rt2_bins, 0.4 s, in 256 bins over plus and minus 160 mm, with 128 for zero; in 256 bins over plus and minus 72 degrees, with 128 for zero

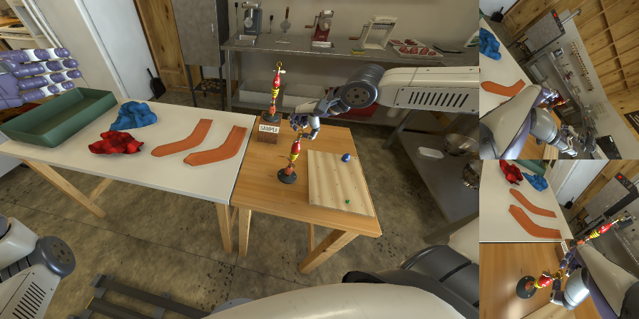R 512 -339 1023, 0 0 -100, 95 30 0, 14, tips 18 27 107, 17 67 107, 6 44 74, -10 41 66, -22 40 59. L 479 183 1299, -4 -100 7, -98 6 20, 96, tips 15 12 123, 21 -106 124, 4 -106 125, -13 -107 122, -28 -104 102. Camera 126 -21 1386, 66 -19 -73, -27 -96 0

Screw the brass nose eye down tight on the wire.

0 129 129 128 128 128 185 218 128 128 128 128 128 128 128 128 128 128 128 128 128 128 128 128 128 128 128 128 128 0 128 128 128 128 128 128 128 128 128 128 128 128 128 128 128
